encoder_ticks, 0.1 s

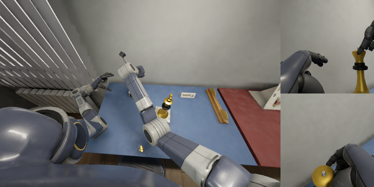R joints -53 57 11 51 -45 -74 99, 602 201 1010, 38 44 -81, 74 -68 -1, 33, tips 15 13 124, 14 79 125, 7 43 74, -10 40 66, -21 39 60. L joints 38 29 22 55 83 -94 -65, 521 370 943, 47 -76 -45, -70 -1 -71, 96, tips 15 12 123, 23 -106 124, 6 -106 125, -10 -40 66, -22 -39 60. Torso joints 622. Base. Head 16 53. Camera 105 22 1475, 57 16 -81, 27 -96 0
1449,2698,2169,2629,1533,1209,3170,33,15,13,124,14,79,125,7,43,74,-10,40,66,-21,39,60,2479,2378,2303,2668,2991,979,1303,96,15,12,123,23,-106,124,6,-106,125,-10,-40,66,-22,-39,60,622,0,0,2048,2224,2657

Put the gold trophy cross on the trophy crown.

1445,2683,2171,2666,1537,1194,3154,39,15,9,124,15,84,125,7,43,74,-10,40,66,-21,39,59,2440,2367,2369,2707,2948,953,1314,84,15,1,124,23,-91,125,6,-94,125,-10,-39,67,-21,-40,60,622,0,0,2048,2224,2656
